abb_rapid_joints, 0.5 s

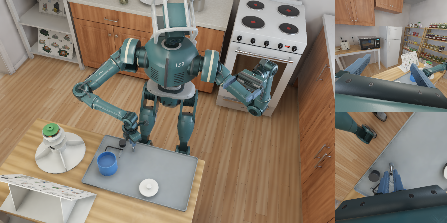R joints 67 40 -86 113 -110 86 -67, 385 -130 82, 0 0 -100, 64 77 0, 12. L joints 39 56 33 121 -80 82 -6, 376 329 578, 78 -62 -7, -62 -76 -17, 110. Torso joints 398. Base. Camera 1240 172 1394, -65 -9 -76, -18 98 4
T_ROB_R: MoveAbsJ [66.9,39.7,-86.5,112.8,-110.4,86.4,-66.8], vmax, fine, tool0;
T_ROB_R: g_MoveTo 12.0;
T_ROB_L: MoveAbsJ [39.3,56.4,33.1,121.4,-80.4,82.0,-6.3], vmax, fine, tool0;
T_ROB_L: g_MoveTo 110.0;
Set_torso [397.8];
Set_base [0.0,0.0,0.0];

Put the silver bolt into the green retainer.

T_ROB_R: MoveAbsJ [75.1,55.9,-79.3,114.6,-97.9,92.1,-86.5], vmax, fine, tool0;
T_ROB_R: g_MoveTo 0.0;
Set_base [-0.1,0.0,0.0];
